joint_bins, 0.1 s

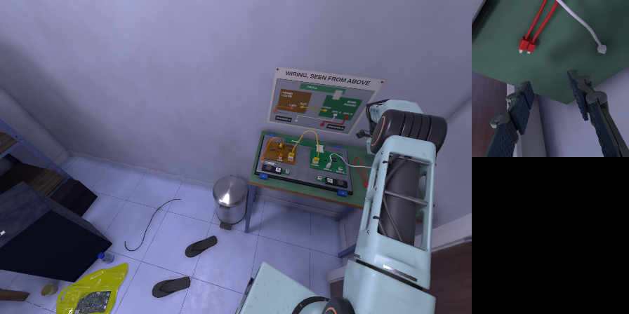R joints -5 69 -8 51 -25 69 -60, 668 -122 95, -10 -52 -85, 96 -28 6, 50. Torso joints 429. Base. Camera -14 174 739, 54 32 -78, 51 -86 0

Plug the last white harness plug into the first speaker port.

129 135 128 116 127 137 121 93 128 128 128 128
